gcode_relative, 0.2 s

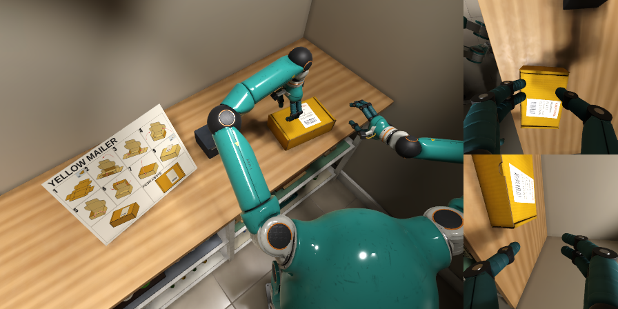R 566 -133 155, 86 40 -32, 29 13 95, 66, tips 0 -42 146, 12 41 147, -12 41 147. L 560 132 191, 3 1 -100, 90 44 3, 47, tips 0 32 145, 12 -31 147, -12 -31 147. Base. Camera -118 344 976, 53 -1 -85, -2 -100 0

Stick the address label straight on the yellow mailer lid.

M2
